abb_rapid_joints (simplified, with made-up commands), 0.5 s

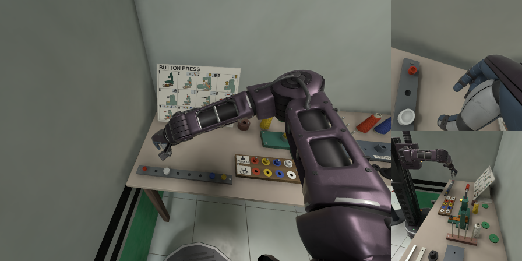R joints 95 22 -115 109 51 -43 63, 469 59 123, 0 0 -100, 71 70 -1, 24, tips 13 14 104, 13 64 106, 5 36 62, -8 34 56, -18 33 51. Torso joints 682. Base. Camera 129 -13 601, 66 -9 -75, -14 -99 0
MoveAbsJ [95.0,22.0,-114.9,108.9,51.5,-43.4,62.9], v10, fine, tool0;
g_MoveTo 24.2;
Set_thumb [12.6,13.6,104.2];
Set_index [12.5,64.5,105.5];
Set_middle [5.1,36.4,62.4];
Set_ring [-8.1,33.9,55.7];
Set_little [-18.0,32.8,50.5];
Set_torso [681.9];
Set_base [0.0,0.0,0.0];

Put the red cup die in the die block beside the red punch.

MoveAbsJ [92.2,6.7,-117.5,92.8,61.9,-31.5,46.5], v200, fine, tool0;
g_MoveTo 24.1;
Set_thumb [12.7,13.7,104.3];
Set_index [12.5,64.3,105.5];
Set_middle [5.1,36.5,62.6];
Set_little [-17.9,32.8,50.7];
